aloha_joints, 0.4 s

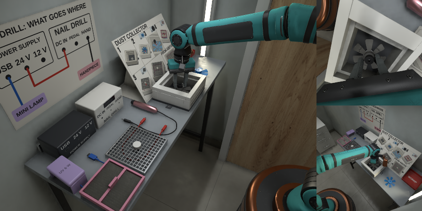R joints 24 8 101 0 71 43, 669 -273 57, 0 0 -100, 93 38 0, 35. Camera 564 585 621, 18 -76 -63, -97 -23 -1
[0.423, 0.145, 1.763, 0.004, 1.231, 0.757, 0.32]

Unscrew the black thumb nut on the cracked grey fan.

[0.424, 0.147, 1.759, 0.004, 1.237, 1.796, 0.32]
